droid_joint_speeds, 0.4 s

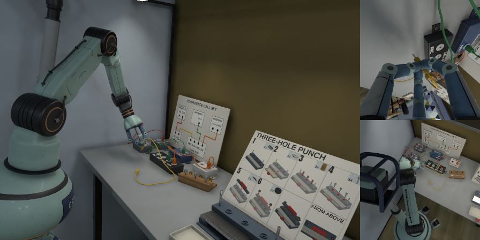R joints -63 40 100 -52 53 117, 317 395 92, 44 -27 -86, 85 -19 50, 1, tips 0 -6 141, 10 4 144, -10 1 143. Torso joints 257. Base. Camera 242 -911 539, 19 95 -23, 98 -18 7

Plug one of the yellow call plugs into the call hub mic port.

[0.06, 0.17, 0.00, -0.94, 0.04, 0.77, 1.00, 0.000, 0.000, 0.000, 0.000, 0.000, 0.000, 0.000, 0.000, 0.000, 0.000, 0.000, 0.000, 0.000]
